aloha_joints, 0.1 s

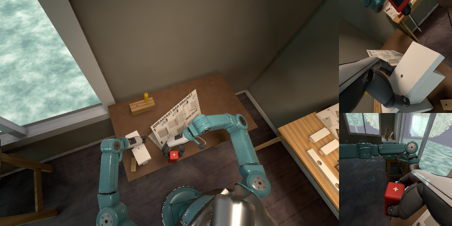R joints 88 41 -53 115 102 -74 43, 398 -46 1146, -40 38 -83, 73 68 -4, 36, tips 7 21 123, 21 70 126, 5 74 126. L joints 91 16 -69 56 103 -78 -66, 597 48 1005, 13 -2 -99, 18 98 1, 69, tips 16 -7 125, 21 -91 125, 4 -91 125. Torso joints 285. Base. Camera 328 107 1910, 31 -34 -89, -64 -77 7
[1.586, 0.272, -1.209, 0.972, 1.796, -1.363, -1.148, 0.72, 0.016, -0.007, 0.125, 0.021, -0.091, 0.125, 0.004, -0.091, 0.125, 1.540, 0.715, -0.924, 2.011, 1.778, -1.297, 0.757, 0.37, 0.007, 0.021, 0.123, 0.021, 0.070, 0.126, 0.005, 0.074, 0.126, 0.285, 0.000, 0.000, 0.000]

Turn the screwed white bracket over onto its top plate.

[1.602, 0.289, -1.215, 0.987, 1.747, -1.300, -0.984, 0.57, 0.017, -0.055, 0.112, 0.020, -0.059, 0.121, 0.004, -0.073, 0.122, 1.541, 0.716, -0.923, 2.014, 1.779, -1.297, 0.758, 0.22, 0.014, 0.054, 0.113, 0.021, 0.050, 0.120, 0.005, 0.061, 0.123, 0.286, 0.000, 0.000, 0.000]
